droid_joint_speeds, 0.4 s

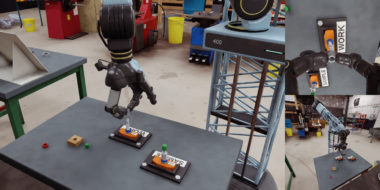R joints 60 59 64 117 -67 59 -144, 604 -124 952, -7 -1 -100, -99 -10 8, 9, tips 0 -19 157, 30 101 174, 0 14 160, -30 99 175. Torso joints 598. Camera 1070 360 1353, -66 -60 -46, -66 75 -2

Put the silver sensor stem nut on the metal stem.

[-0.02, 0.02, -0.04, 0.00, -0.04, -0.03, 0.02, 1.00, 0.000, 0.000, 0.000, 0.000, 0.000, 0.000, 0.000, 0.000, 0.000, 0.000, 0.000, 0.000, 0.000]
